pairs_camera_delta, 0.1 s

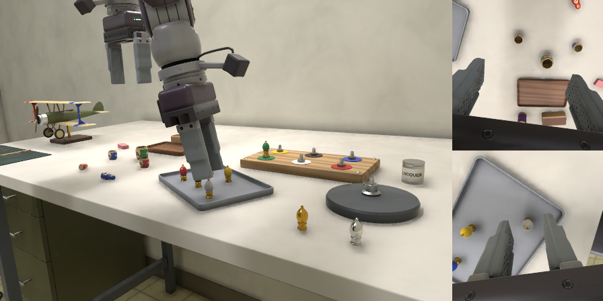R -28 24 525, 24 96 15, -32 23 -92, 36. L -197 -150 723, 4 98 21, -71 -12 70, 94. Camera 188, -4 -98 -21

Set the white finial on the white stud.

R: position x=+0 y=+18 z=+4 rotation rx=-0.1 ry=+0.0 rz=+0.0 grip=-8 | L: position x=+0 y=+0 z=+0
